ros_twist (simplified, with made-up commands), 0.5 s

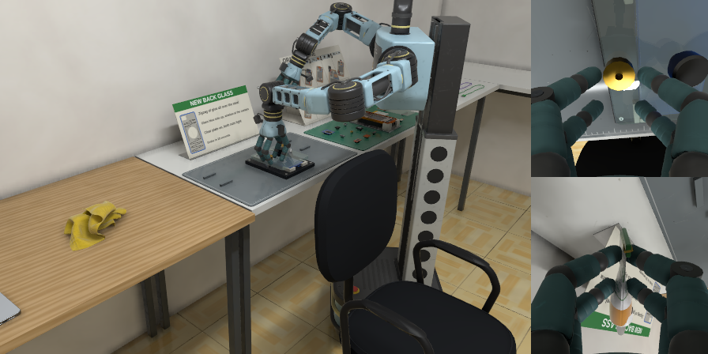R 466 -138 152, 44 16 -88, -40 92 -4, 0, tips 18 -4 129, 19 9 129, -19 13 129, -19 -11 130. L 453 244 53, 0 0 -100, -69 -72 0, 31, tips 19 24 131, 19 -24 131, -19 -24 131, -19 24 131. Base. Camera 301 1733 685, 11 -90 -43, -99 -12 0

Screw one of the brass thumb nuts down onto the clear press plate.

right_twist: {linear: {x: 0.000, y: 0.000, z: 0.000}, angular: {x: 0.00, y: 0.00, z: 0.00}}
right_gripper: {position: 0.000}
right_thumb: {thumb_x: 0.000, thumb_y: 0.000, thumb_z: 0.000}
right_index: {index_x: 0.000, index_y: 0.000, index_z: 0.000}
right_middle: {middle_x: 0.000, middle_y: 0.000, middle_z: 0.000}
right_ring: {ring_x: 0.000, ring_y: 0.000, ring_z: 0.000}
left_twist: {linear: {x: -0.004, y: -0.010, z: 0.001}, angular: {x: 0.00, y: 0.00, z: 0.61}}
left_gripper: {position: 0.031}
left_thumb: {thumb_x: 0.000, thumb_y: 0.000, thumb_z: 0.000}
left_index: {index_x: 0.000, index_y: 0.000, index_z: 0.000}
left_middle: {middle_x: 0.000, middle_y: 0.000, middle_z: 0.000}
left_ring: {ring_x: 0.000, ring_y: 0.000, ring_z: 0.000}
cmd_vel: {linear: {x: 0.000, y: 0.000}, angular: {z: 0.000}}
